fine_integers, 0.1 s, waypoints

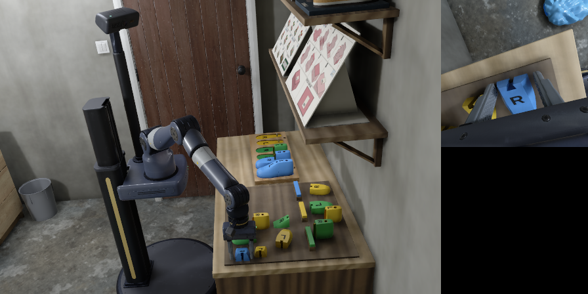R 413 -568 27, -1 -17 -98, -100 5 0, 59. Base. Camera 440 -1648 1005, -5 89 -45, 99 0 -10
41290,-56779,2676,20781,-21766,1816,5875,0,0,0

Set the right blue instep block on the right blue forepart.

41294,-56773,2384,20827,-21678,1824,5875,0,31,1
